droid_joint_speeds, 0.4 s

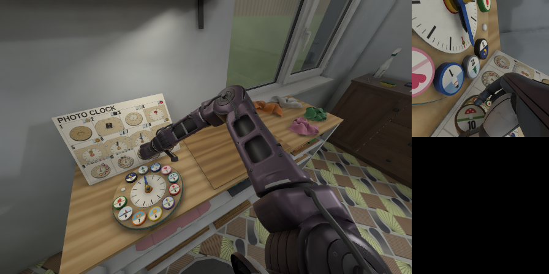R joints 101 23 -132 88 47 -14 6, 611 -33 65, 63 -15 -76, 7 99 -14, 31, tips 15 2 105, 17 54 105, 5 37 53, -8 35 47, -18 35 43. Torso joints 608. Base. Camera 124 -43 556, 64 -37 -67, -50 -87 0

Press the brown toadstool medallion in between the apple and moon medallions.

[0.06, 0.02, -0.03, 0.07, 0.12, -0.11, 0.08, 0.80, 0.000, 0.000, 0.000, 0.000, 0.000, 0.000, 0.000, 0.000, 0.000, 0.000, 0.000, 0.000, 0.000, 0.000, 0.000, 0.000, 0.000, 0.000, 0.000]
